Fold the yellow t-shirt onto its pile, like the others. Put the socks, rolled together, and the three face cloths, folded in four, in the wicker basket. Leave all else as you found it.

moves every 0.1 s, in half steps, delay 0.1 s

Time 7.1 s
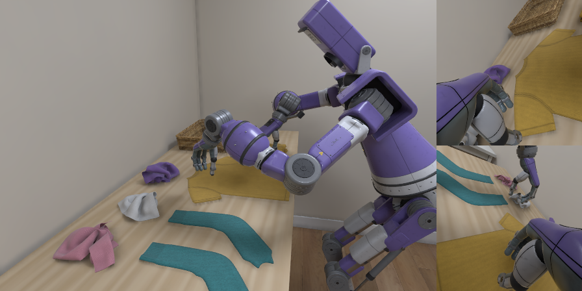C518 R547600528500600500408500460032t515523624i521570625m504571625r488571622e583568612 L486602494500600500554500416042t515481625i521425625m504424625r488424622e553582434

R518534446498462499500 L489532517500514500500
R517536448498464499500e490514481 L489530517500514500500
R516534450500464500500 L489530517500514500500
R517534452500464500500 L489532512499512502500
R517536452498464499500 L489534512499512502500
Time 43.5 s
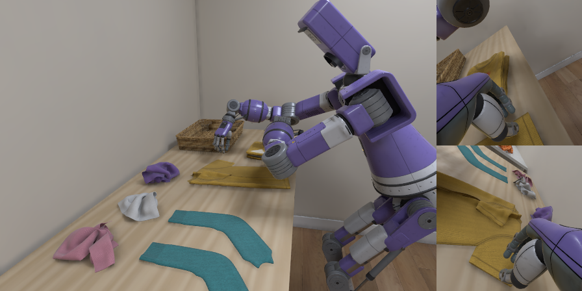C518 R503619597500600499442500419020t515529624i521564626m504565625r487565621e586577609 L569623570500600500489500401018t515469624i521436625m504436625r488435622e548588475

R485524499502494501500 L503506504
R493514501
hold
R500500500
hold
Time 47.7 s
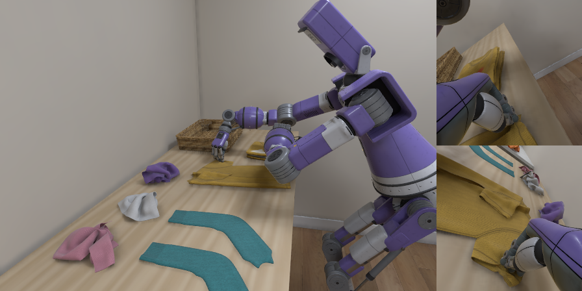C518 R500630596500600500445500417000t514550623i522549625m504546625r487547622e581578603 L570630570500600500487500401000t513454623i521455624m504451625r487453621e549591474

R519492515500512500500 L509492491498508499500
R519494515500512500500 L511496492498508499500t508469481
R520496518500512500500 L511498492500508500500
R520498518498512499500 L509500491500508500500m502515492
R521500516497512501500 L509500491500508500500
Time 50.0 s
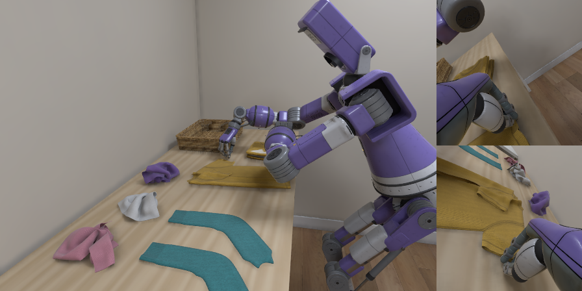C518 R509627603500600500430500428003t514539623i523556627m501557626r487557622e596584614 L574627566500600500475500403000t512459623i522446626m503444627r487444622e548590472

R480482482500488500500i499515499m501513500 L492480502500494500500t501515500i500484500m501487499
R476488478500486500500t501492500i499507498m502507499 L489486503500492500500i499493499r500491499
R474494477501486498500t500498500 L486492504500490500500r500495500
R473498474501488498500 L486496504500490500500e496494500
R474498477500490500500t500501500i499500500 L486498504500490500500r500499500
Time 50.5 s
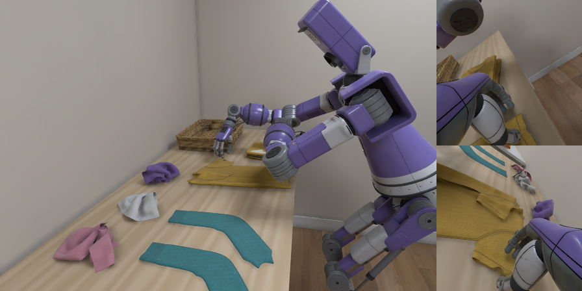C518 R503623598500600500439500421042t514518624i522575626m503575626r487575622e588580610 L572624567500600500482500402037t514479624i522427626m504427626r487428622e547588472

R480500482500492500500 L489500503500492500500t501500500i499500500
R488500489500494500500t501501501i499499500m501499500 L492500502m500500499
L497500501500498500500
R498500499
hold
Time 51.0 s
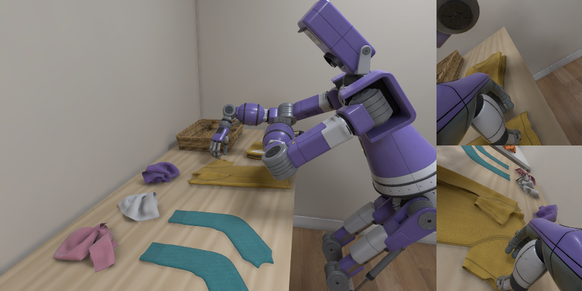C518 R499623595500600500443500418041t515519625i521575626m504574626r487575622e582577605 L570623567500600500487500401037t515479624i521427626m504427625r487427621e547588472

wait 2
R500504500 L500504500
R499510497 L499510497
R499518497 L497518496
R497522496 L498522495
R497526496 L500524496
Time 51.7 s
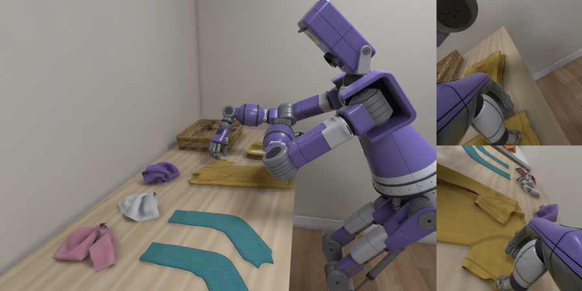C518 R499625595500600500443500418040t515519625i521575626m504574626r487575622e582577604 L569625567500600500487500401037t515479624i521427626m504427625r487427621e547588472

R498524495 L497524496
R500520496 L496520498
R499514497 L499514497
L501508498
hold
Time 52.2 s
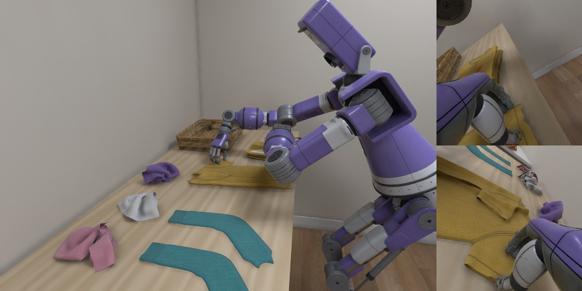C518 R499630594500600500443500418040t515519625i521574626m504574626r487575622e581578602 L569631566500600500487500401037t515479624i521427626m504427625r487427621e549591470

Rm499501500 Lt501500501
Rt500501499
Rt500504500i500496500m500497500r500497500 Lt501499501i500504500m500502501r500503500
R496504498t500506500i500494500m500495500r500495500 L499504497t501495500i500506499m500504500r500505500
R496504495i500494500m500495500r500495500 L498504495i500507500m500505500
R496504495t500505500i500493500m500495500r500494500 L498504492t501495500i500506500m500506500r500505500
R497504494t500505500i500493500m500495500r500494500 L499504493t500495500i500505500m500505500r500505500
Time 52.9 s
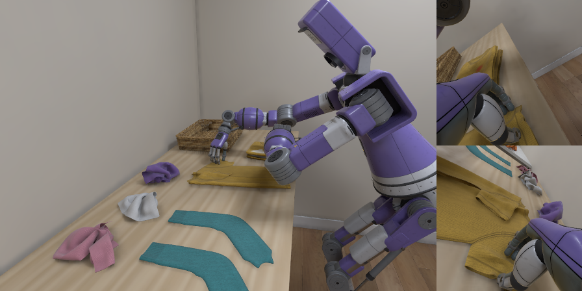C518 R498630593500600500443500418031t515523625i521569626m504569625r487570622e580578602 L569630565500600500487500401029t515476624i521433625m504431625r487431621e549590470

R497504494t500505500i500493500m500495500r500494500 L499504493t500496500i500506500m500505500r500505500
R497504494t500505500i500493500m500495500r500494500 L499504493t500495500i500506500m500505500r500505500
R496504495t500505499i500493499m500495500r500494500 L499504493t500495500i500506500m500505500r500505500
R497504494t500505499i500493499m500495500r500494500 L499504493t500496500i500506500m500505500r500505500
R497504494t500505500i500493500m500495500r500494500 L499504493t500495500i500506500m500505500r500505500
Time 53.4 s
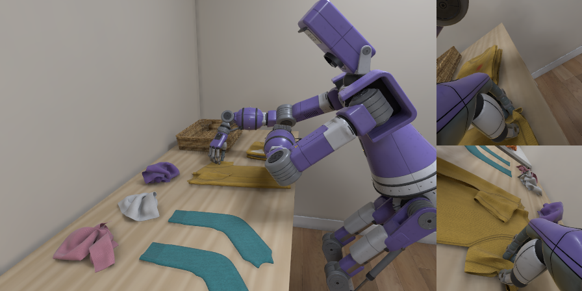C518 R497630591500600500443500418016t515529625i521560626m504561625r487561622e579578600 L569630564500600500487500401014t515470624i521441626m504439625r487439622e549590468

R496502495i500495500m500495500r500494500 L499504493t500495500i500506500m500505500r500505500
Rt500504500i500494500m500495500r500494500 Lt500496500i500507499m500506500r500505500
Rt500506500i500493499m500495500r500494500 Lt501495500i500507498m500506500r500505500
R500504500t500506500i500493498m500495500r500494500 L498506499t501495500m500506500r500505500
Rt500507500m500495500r500495499 Lt501498499m500506499r500505500
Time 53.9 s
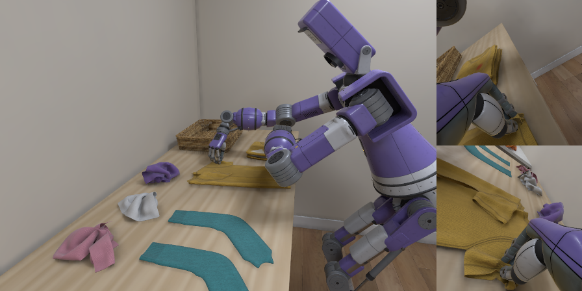C518 R496630590500600500443500418003t515534625i521552626m504554625r487552622e579577600 L569630562500600500487500401002t514465625i522449626m504446626r487447622e549590466

Rt500503499m500494500 L498506499t501494499i499504499m500502499r500505500
R500504500t500509498m500498499 Lt501488496i498508497m501504497
Rt501516495i499492497m501496498 Lt502481494i498511496m501505497
Rt502523492i498488495m501495496 Lt502480493i498513495
Rt502523492
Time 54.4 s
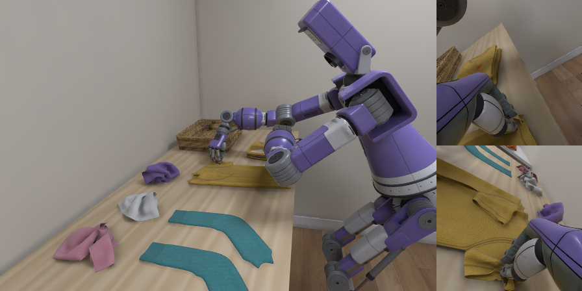C518 R496630590500600500443500418000t515535626i522551626m504550626r487547621e579577599 L569630562500600500487500401000t514463625i521449626m504449626r487453622e549590466

Lm500506497
Rm500494497 Lt503480493
Ri500487495
R503500504 L501502498500502500500
R506496506500502500500 L501500498500504500500
R511494508500506500500 L504496497500506500500
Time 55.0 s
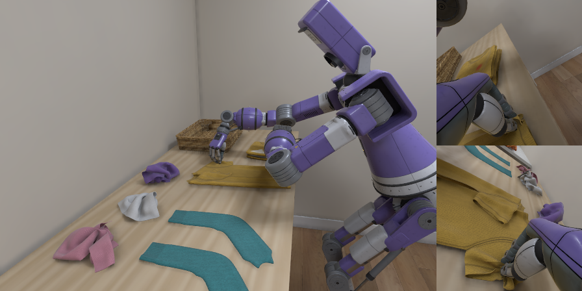C518 R497630591500600500443500418000t515537625i521550626m504550625r487547621e579578600 L569630562500600500486500401000t514464625i519449626m503449625r487453622e549590466

R516492513500508500500 L506494497500506500500
R517494514500510500500e529510530 L509494496500508500500
R517496514500510500500 L509498496500508500500
R519498515500510500500 L507498495500506500500
R518498517500510500500 L507500495500506500500
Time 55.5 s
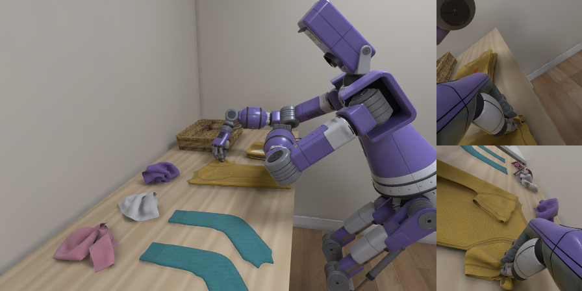C518 R501629594500600500436500423000t514537625i521550626m504550625r487547621e585581606 L570629561500600500480500402000t514464625i519449626m503450625r487453622e548589466

R518500517498510499500 L507500495500506500500
R517498514498510499500 L507500495500506500500
R516500513500508500500 L506500497
R510500510499506502500 L505500498500504500500
hold
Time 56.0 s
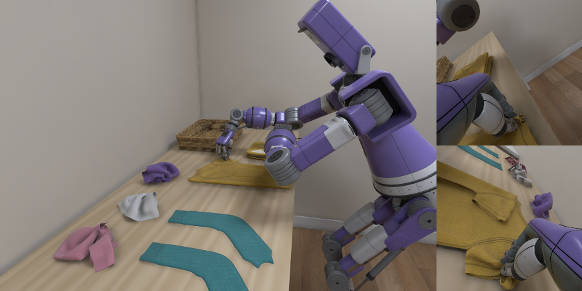C518 R505628598500600500430500428000t514537625i521550626m504550625r487547621e592583611 L572629560500600500475500403000t514464625i519449626m503450625r487453622e548589465

R502500501500500500500
hold
R500500500
hold
R500498500
R499490497 L499498497
R497480494500498500500 L499494497
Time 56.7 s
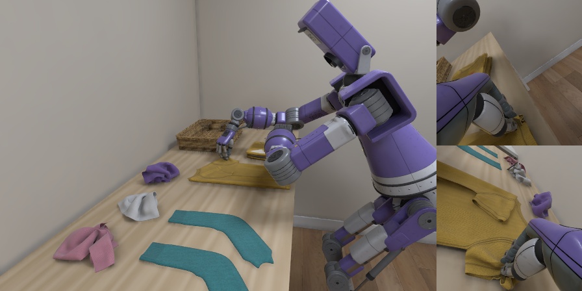C518 R506628598500600500430500429000t514537625i521550626m504550625r487547621e593584612 L573629560500600500474500403000t514464625i519449626m503450625r487453622e548589466

R495468488500496500500 L498490495
R494462481500496500500 L498488495
R494460478500494500500 L498488492
R492460473500492500500 L498488492
R490462467500492500500 L498490492
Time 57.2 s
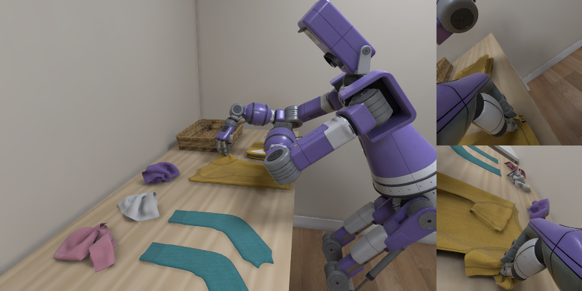C518 R504620595500600500432500427000t514537625i521550626m504550625r487547621e591581612 L572627559500600500474500403000t514464625i519449626m503450625r487453622e547588464

R490468465500492500500 L498492492
R488472464500490500500 L499494490
R487474461500490500500 L499494490
R488476459500490500500 L497496489
R487480457500490500500 L498496487
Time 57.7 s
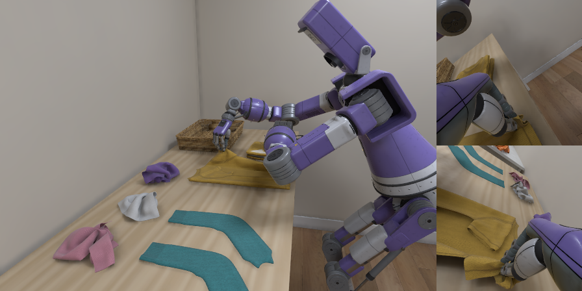C518 R502612585500600500438500421000t514537625i521550626m504550625r487547621e586578609 L572625556500600500474500403000t514464625i519449626m503450625r487453622e547587462

R487486457500490500500 L498496487
R488494455498488499500 L498498487
R487502454497488501500 L496500486498500499500
R487510454497488501500 L496502486497500501500
R488516455496488503500 L496502486495500502500
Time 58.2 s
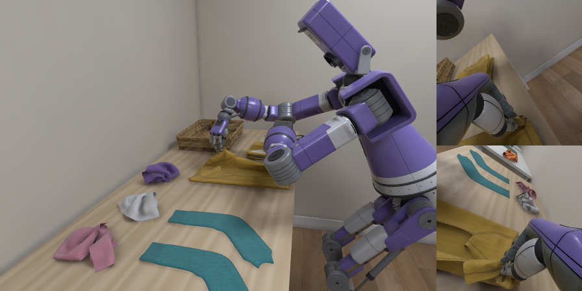C518 R498609574500600499447499415000t514537625i521550626m504550625r487547621e580576602 L571624553500600500474500403000t514464625i519449626m503450625r487453622e547586459

R487518457494488503500 L496504486495500502500
R488522459494488503500 L496504486495500502500
R488524459494488503500 L496504486495500502500
R490528460494488503500 L498504487495500502500
R491532466493488505500 L497506489495500502500
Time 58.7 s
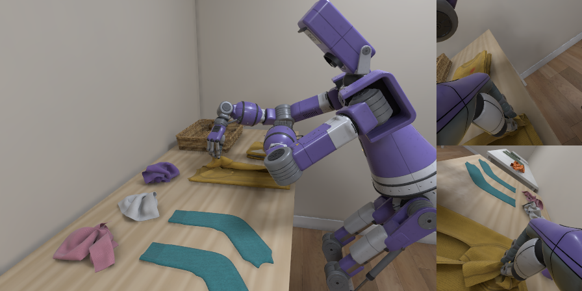C518 R495614562498600494456494410000t515537625i521550626m504550625r487547621e576577595 L570625549498600495474495403000t514464625i519449626m503450625r487453622e546585457

R492534468493490505500 L497508489495500502500
R492534473494490503500 L497508489495500502500
R494530478495492502500 L498506492496500500500
R495524484496494503500 L497504494496500500500
R498514492497496501500
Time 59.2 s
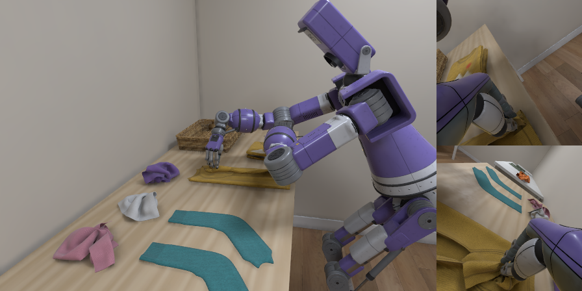C518 R493623554496599488465487407000t515537625i521551626m504550625r487547621e573578587 L569626546497600491474491404000t514464625i519449626m503450625r487453622e546585456

L500502500
hold
hold
R503496506494500503500t502521492 L500496504495500502500r500499500
R506490515485500506500t501510496i499498499m500504500r499509502 L499490511488500505500t502490497i501502499m501497500r499491501e485482535
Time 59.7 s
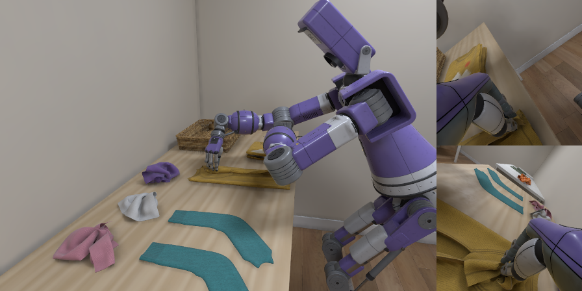C518 R493624553496599487467486407000t515537625i521551626m504550625r487547621e572578586 L569627546497599490474489404000t514464625i519449626m503450625r487453622e546584457

R507488520481500506500t500490499i500516501m500517500r499522502 L498488517484500505500t502510500i502484502m500483501r498475502
R507490520481500506500t500476499i500528500m500529501r500531501 L496490516484500505500t501523500i501472501m500472501r499469501
R509490516483500507500t501472500i500526499m501522500r501521499 L497490514485500503500t501526500i501471500m500478500r501480499
R507490515483500507500t500482500i500518499m500516500r502510499 L498488512486500504500t500517499i500481498m501485499r502491498
R505494512m500507499r501507499 L498492508491500504500i500491498m500493499r501494499
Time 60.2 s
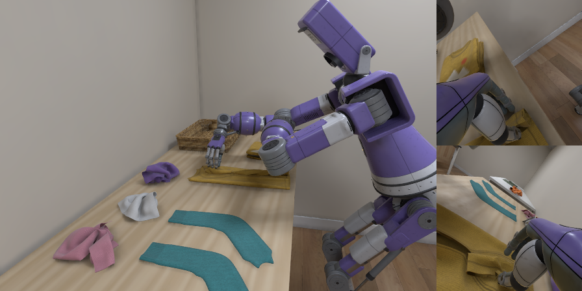C518 R494621557490596472468471410042t515518625i521575626m504575626r487575623e576581590 L568624549494597477475477406041t515482625i521427628m504425626r486424623e543580467

Rt500499500 Li500497499
hold
R498500499500500500500
R500500500
R500500500
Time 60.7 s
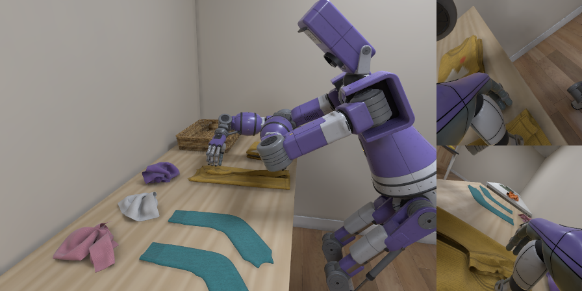C518 R494621558489594468468466411055t515512624i521582626m504582625r488582622e577582591 L568623550492596473475472407055t515489624i521418626m504418625r487418622e542579470

hold
hold
R500504496 L499502493
R501508489 L497502485
R502512483 L494504474
R500512479 L490504467
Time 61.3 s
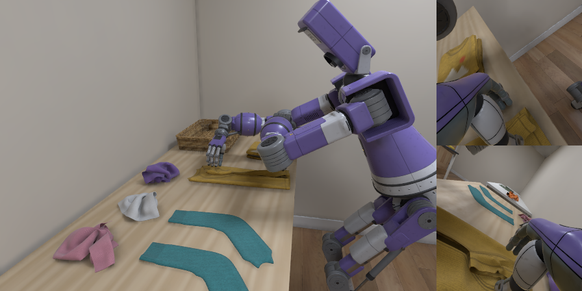C518 R495621557489594468468466411055t515512624i521582626m504582625r488582622e577583591 L567624548492596473475472407055t515489624i521418626m504418625r487418622e542579469

R497508473 L490504465
R491504470 L490502465
R490502467 L491500463
R491500466 L490500465
R492500464 L490500467
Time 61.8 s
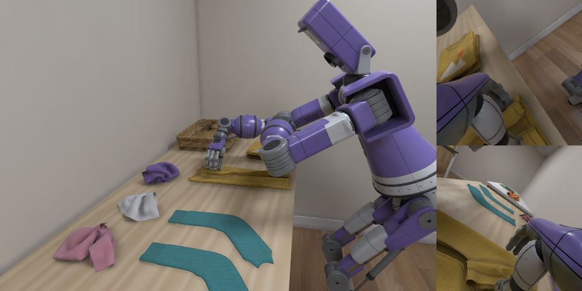C518 R493623550489594468468466411055t515512624i521582626m504582625r488582622e576583587 L565624539492596474475473407055t515489624i521418626m504418625r487418622e543579459

R492500464 L492500468
R491500463 L493500471
R492500464 L492500473
R491498463 L491500475
R490498465 L493498476
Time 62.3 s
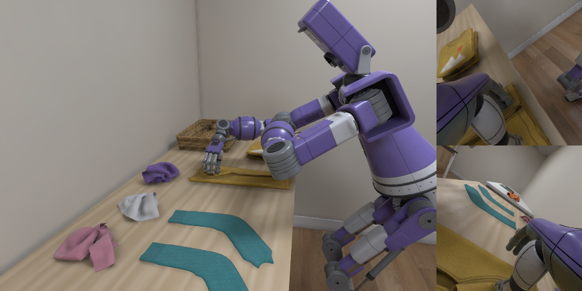C518 R491623541489594468468466411055t515512624i521582626m504582625r488582622e574583582 L563624531492596474475472407055t515489624i521418626m504418625r487418622e544577450

R491498463 L495498477
R491498463 L494496478
R491496463e490490485 L494494478
R491494466e492490486 L494492478
R494488469 L494486478
